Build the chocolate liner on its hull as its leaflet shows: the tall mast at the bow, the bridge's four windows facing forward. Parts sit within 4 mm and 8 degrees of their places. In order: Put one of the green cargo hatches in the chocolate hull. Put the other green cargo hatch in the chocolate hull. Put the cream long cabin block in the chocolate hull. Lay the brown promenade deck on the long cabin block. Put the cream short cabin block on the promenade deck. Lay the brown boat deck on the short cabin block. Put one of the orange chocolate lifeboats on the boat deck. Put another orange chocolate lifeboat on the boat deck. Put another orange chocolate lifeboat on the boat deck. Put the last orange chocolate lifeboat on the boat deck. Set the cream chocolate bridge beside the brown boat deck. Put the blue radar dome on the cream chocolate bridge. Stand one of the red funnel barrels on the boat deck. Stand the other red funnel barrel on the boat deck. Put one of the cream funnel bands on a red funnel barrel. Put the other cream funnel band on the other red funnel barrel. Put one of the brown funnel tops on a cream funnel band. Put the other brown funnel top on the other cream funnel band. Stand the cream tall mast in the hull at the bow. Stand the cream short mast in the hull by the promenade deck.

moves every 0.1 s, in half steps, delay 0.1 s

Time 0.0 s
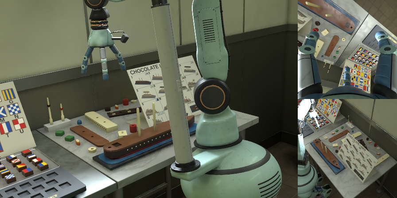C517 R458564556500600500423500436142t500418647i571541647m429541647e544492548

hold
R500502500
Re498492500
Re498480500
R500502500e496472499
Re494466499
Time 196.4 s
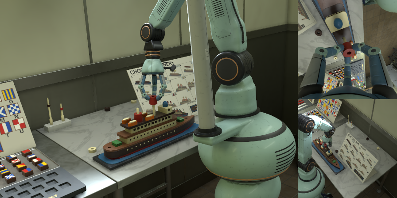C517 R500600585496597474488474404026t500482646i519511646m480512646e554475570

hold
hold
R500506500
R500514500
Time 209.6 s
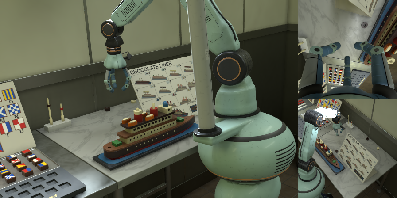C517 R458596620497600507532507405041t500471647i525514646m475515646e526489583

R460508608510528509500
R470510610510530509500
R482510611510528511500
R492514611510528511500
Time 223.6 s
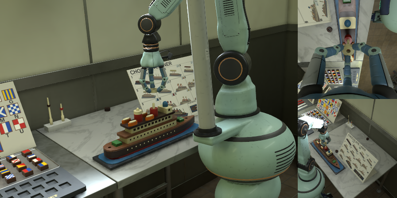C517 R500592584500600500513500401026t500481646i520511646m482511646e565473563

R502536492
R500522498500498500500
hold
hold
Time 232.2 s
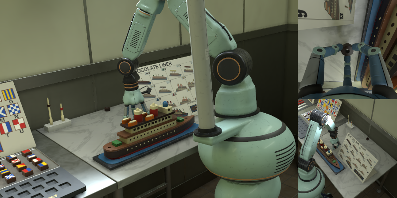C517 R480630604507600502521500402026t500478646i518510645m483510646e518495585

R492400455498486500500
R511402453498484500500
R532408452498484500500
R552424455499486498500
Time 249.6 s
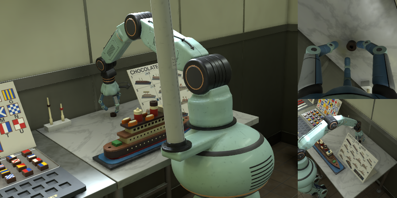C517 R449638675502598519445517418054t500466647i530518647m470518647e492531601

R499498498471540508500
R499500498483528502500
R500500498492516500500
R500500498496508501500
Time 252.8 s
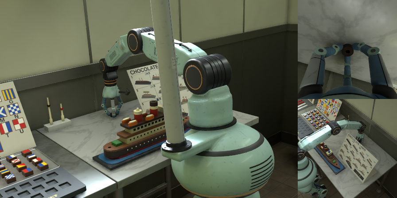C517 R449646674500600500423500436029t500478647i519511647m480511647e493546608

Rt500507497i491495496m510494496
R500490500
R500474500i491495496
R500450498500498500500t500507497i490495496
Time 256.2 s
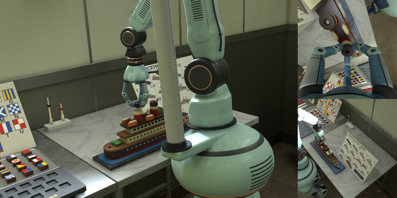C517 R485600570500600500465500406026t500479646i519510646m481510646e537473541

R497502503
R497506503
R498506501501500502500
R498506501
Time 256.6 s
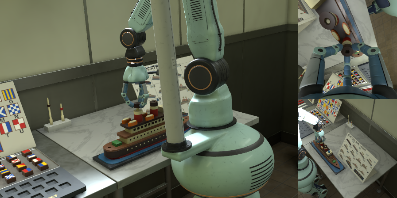C517 R485601571500600500465500406026t500479646i519510646m481510646e536473542

R500508500500500500500
R500508500
R500508500
R500510500
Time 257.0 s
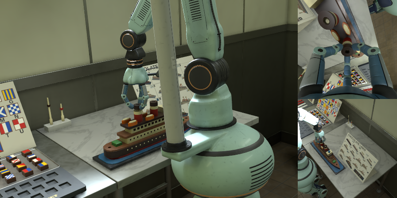C517 R484602571499600501465500406026t500479646i519510646m481510646e535473542

R500512500
R500510500
R500506500
hold
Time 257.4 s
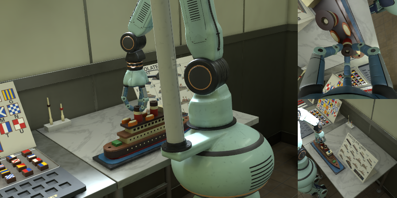C517 R484604571499600501465500406026t500479646i518510646m481510646e533474543

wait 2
Rt500505498i493497498m506496498
Rt500499500i499500500m501500500
Rt500498500i502501500m498501500
Rt500496500i504502500m496502500
Rt500494500i506503500m495503500
Rt500494500i505503500m495503500
Rt500496500
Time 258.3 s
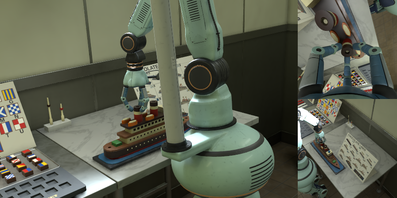C517 R484605571499600501465500406034t500475646i522512646m478512646e533474544

hold
Rm500501500
R500498500
R500490500
R500478500
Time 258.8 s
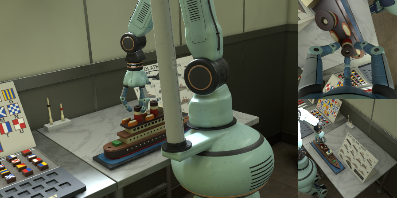C517 R484605571499600501465500406042t500471646i525514646m475515646e533474543

R493468504
R480460514
R456462529500502500500
R430470545501504502500
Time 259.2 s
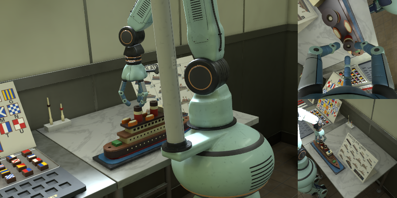C517 R482598572499600501465500406042t500471646i525514646m475515646e536473541

R411478557503506505500
R403484563503506507500
R402488565504506507500
R405492564506508510500
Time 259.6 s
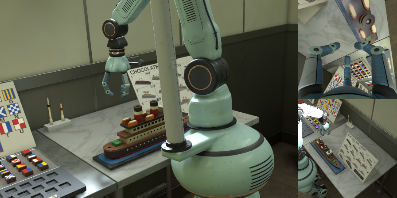C517 R464592584497600502461500408042t500471646i525514646m475515646e526476548

R403494563507508512500
R403496563507508512500
R402500565507508512500
R402502565507508514500
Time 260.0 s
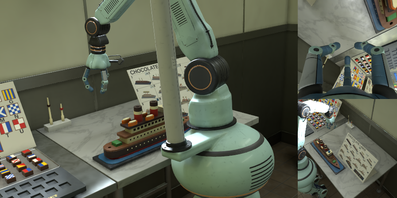C517 R442591598490599506456502410042t500471646i525514646m475515646e512482556

R403502563507508514500
R403504563507510514500
R400506565507510514500
R400508567507508514500
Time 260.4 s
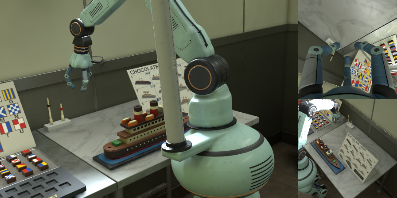C517 R421591613482598512450501413042t500471646i525514646m475515646e499491564

R402512567507508514500
R402514565505506512500
R405518564504506509500
R410524559504506509500
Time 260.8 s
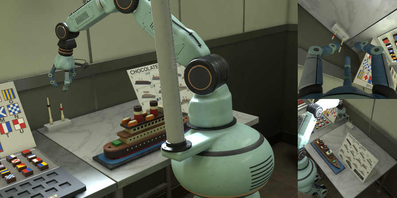C517 R396594629475595516445500417042t500471646i525514646m475515646e481512575

R425528550
R439530539503504505500
R459528527
R478524515
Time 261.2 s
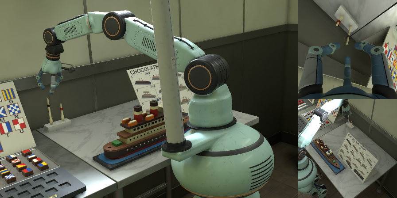C517 R382599638473594518442499418042t500471646i525514646m475515646e472530580

R492516506
R498508501500500502500
hold
hold
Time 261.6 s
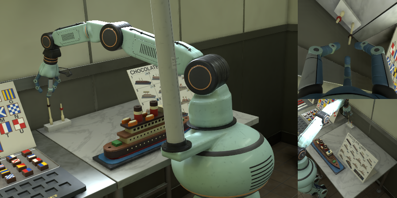C517 R379603640472594519442499419042t500471646i525514646m475515646e470537581

hold
hold
R500502500t500504500i496498500m504497500
R500504498500498500500
R500506498t500504500
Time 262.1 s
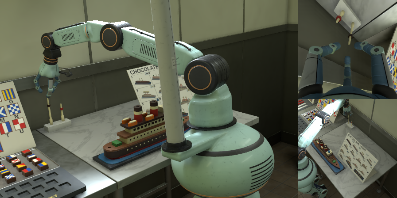C517 R379603640471594519442499418039t500473646i524514646m476514647e470537581

R500506498t500499500i499500500m501500500
R500512498t500504499i495497498m506497498
R500516500t500502500i498499500m502499500
R500526500t500505499i494496498m506496498
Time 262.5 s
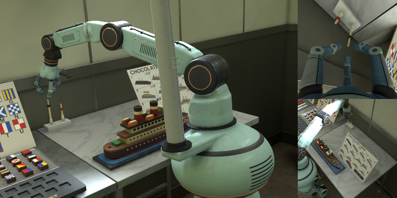C517 R379606639471594518443499418029t500477646i519511645m481511646e470537581

R500536500t500509497i488493495m512493495
R500544500t500502499i498499499m503498499
R500548502t500498501i504502502m495503502
R500546500t500495503
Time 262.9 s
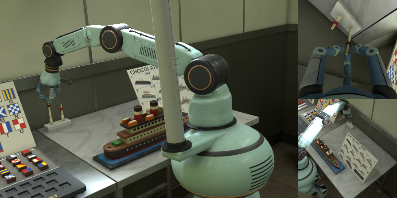C517 R379614639471594518443499418015t500482644i513507643m488507643e470539581

R500540500i505503503
R498530500m498501501
R500522500
R500514500
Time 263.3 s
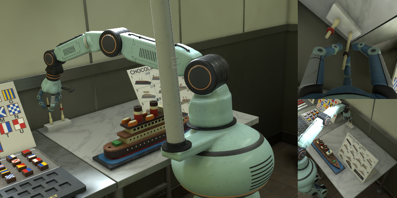C517 R379622639471594518443499418029t500477647i520511647m480511647e469543582

R500508500
hold
hold
R500500500
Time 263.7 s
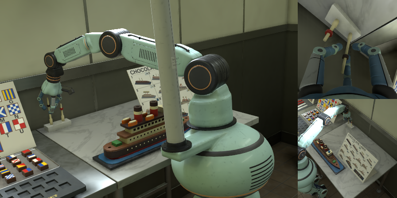C517 R379623639471594518443499418029t500477647i520511647m480511647e469544582

hold
hold
hold
hold
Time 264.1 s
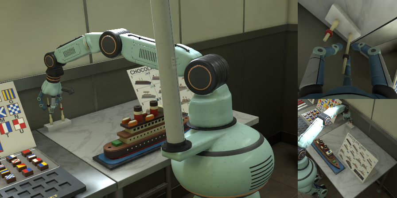C517 R379623639471594518443499418029t500477647i520511647m480511647e469544582

hold
hold
hold
hold
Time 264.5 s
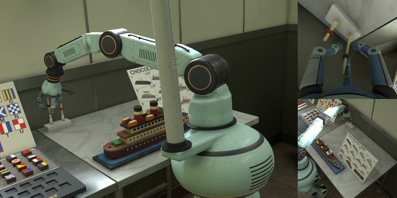C517 R379623639471594518443499418029t500477647i520511647m480511647e469544582

hold
hold
hold
Rt500503500i497499500m502499500
Rt500506500i495497500m504497500
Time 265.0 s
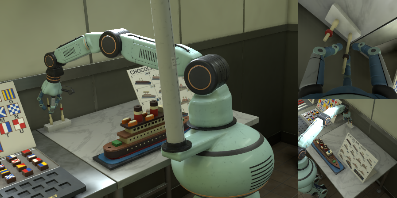C517 R379623639471594518443499418029t500477647i520511647m480511647e469544582

Rm504497500
Rt500506500i495497500m505497500
Rt500506500i495497500m505498500
Rt500506500i495497500m505498500
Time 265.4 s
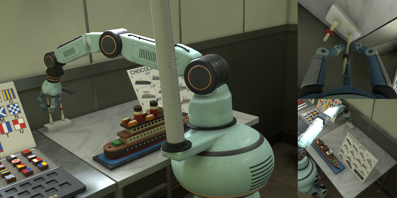C517 R379623639471594518443499418017t500484647i514508647m485508647e469544582

Rt500506500i495497500m505497500
Rt500506500i495497500m505497500
Rt500506500i495497500m505497500
Rt500502499i497498499m502499499
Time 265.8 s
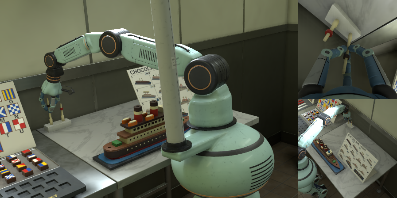C517 R379623639471594518443499418005t500491648i509506648m490506648e469544582

Rt500507496i490494494m509494494
Rt500512492i484490488m516490488
Rt500516490i481489485m520489486
R500490500i482489487
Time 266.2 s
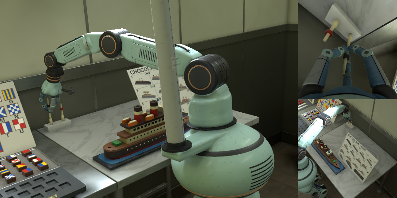C517 R379623639471594518443499418002t500492646i508505646m491505646e469544582

R500476500m518490488
R506458499500502502500t500514492
R515442495498506501500
R542436487496514501500
